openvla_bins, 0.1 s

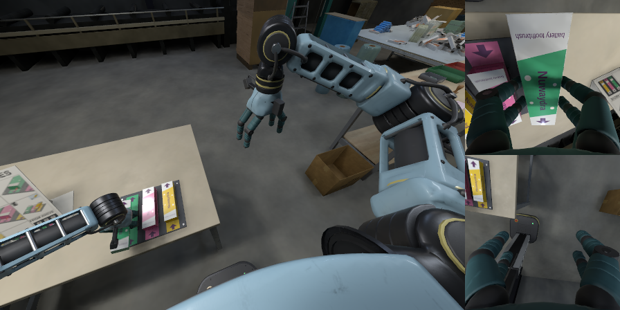R 80 -66 452, 0 64 77, 86 -39 32, 101, tips 18 -58 131, 19 59 131, -19 59 131, -19 -58 131. L -424 261 594, -39 51 77, -89 0 -46, 46, tips 19 30 131, 19 -32 131, -19 -31 131, -19 31 131. Base. Head -20 50. Camera 1565, 0 -64 -77

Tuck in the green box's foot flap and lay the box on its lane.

128 128 128 128 128 128 232 128 128 128 128 128 128 128 128 128 128 128 128 124 123 137 128 129 127 70 128 128 128 128 128 128 128 128 128 128 128 128 128 128 128 128 128
